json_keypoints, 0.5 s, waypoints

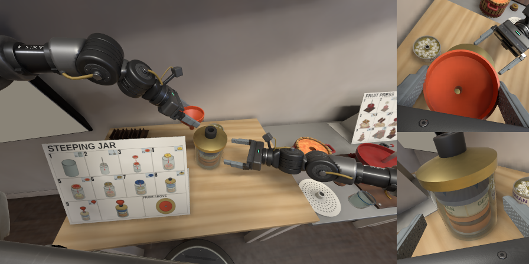R 494 -96 112, 31 91 -26, 95 -33 -1, 110. L 521 67 267, 27 -64 -72, -92 -39 1, 91. Base. Head 5 45. Camera 131 8 579, 70 6 -71, 9 -100 0
{"right": {"points": [456.3, -205.1, 143.7, 432.6, -74.4, 112.4, 555.3, -116.9, 111.6]}, "left": {"points": [489.3, 143.5, 354.3, 470.5, 45.3, 268.0, 572.0, 89.0, 266.9]}, "base": [0.0, 0.0, 0.000], "head": [0.091, 0.789]}

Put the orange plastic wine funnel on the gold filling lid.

{"right": {"points": [456.5, -205.5, 144.5, 432.9, -74.9, 112.9, 555.6, -117.5, 112.1]}, "left": {"points": [491.7, 66.8, 359.7, 479.9, -30.7, 273.2, 574.1, 14.8, 272.3]}, "base": [0.1, 0.0, -0.001]}
